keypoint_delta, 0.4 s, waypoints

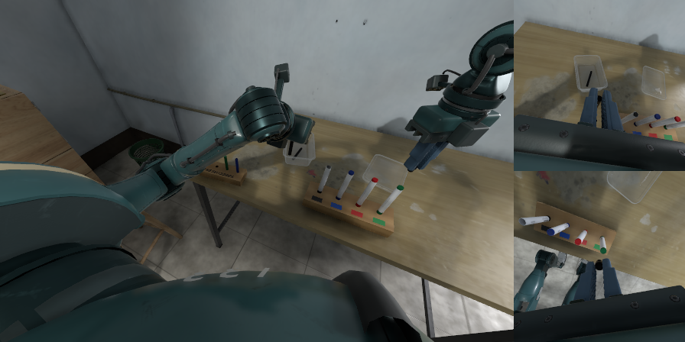R 335 274 290, 0 100 -1, 99 0 13, 12. L 90 260 396, 41 57 71, 87 1 -50, 8. Base. Camera 496, 0 72 70, 100 0 0

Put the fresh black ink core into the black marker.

R500500500512500501488500498 L575493477520499482538499479 B500500500
